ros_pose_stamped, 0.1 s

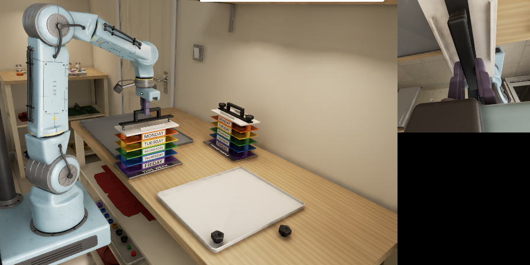R 396 79 219, -1 -1 -100, 3 -100 0, 15. Base. Camera -85 -870 546, 57 74 -36, 80 -60 6
pose: {position: {x: 0.3955, y: 0.0793, z: 0.2195}, orientation: {x: 1.000, y: 0.013, z: -0.003, w: 0.002}}
gripper: {position: 0.0149}
base: {forward: 0.0000, left: 0.0000, turn_left: 0.000}

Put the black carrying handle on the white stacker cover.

pose: {position: {x: 0.3955, y: 0.0794, z: 0.2157}, orientation: {x: 1.000, y: 0.014, z: -0.003, w: 0.003}}
gripper: {position: 0.0000}
